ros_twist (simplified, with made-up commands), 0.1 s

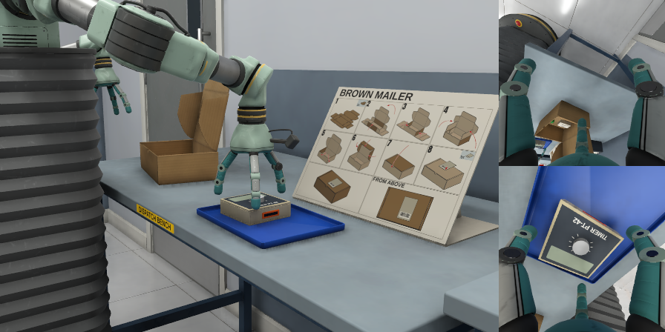R 383 -490 855, 0 0 -100, -100 -2 0, 142, tips 0 -79 147, 68 40 146, -69 40 146. L 387 379 959, 6 -13 -99, 55 83 -8, 142, tips 0 82 147, 71 -41 147, -72 -41 146. Base. Camera -212 -1356 1125, 55 81 -20, 83 -56 0

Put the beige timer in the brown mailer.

right_twist: {linear: {x: -0.003, y: -0.001, z: -0.058}, angular: {x: 0.00, y: 0.00, z: 0.00}}
right_gripper: {position: 0.142}
right_thumb: {thumb_x: 0.000, thumb_y: 0.000, thumb_z: 0.000}
right_index: {index_x: 0.000, index_y: 0.000, index_z: 0.000}
right_middle: {middle_x: 0.000, middle_y: 0.000, middle_z: 0.000}
left_twist: {linear: {x: 0.000, y: 0.000, z: 0.000}, angular: {x: 0.00, y: 0.00, z: 0.00}}
left_gripper: {position: 0.142}
left_thumb: {thumb_x: 0.000, thumb_y: 0.000, thumb_z: 0.000}
left_index: {index_x: 0.000, index_y: 0.000, index_z: 0.000}
left_middle: {middle_x: 0.000, middle_y: 0.000, middle_z: 0.000}
cmd_vel: {linear: {x: 0.000, y: 0.000}, angular: {z: 0.00}}
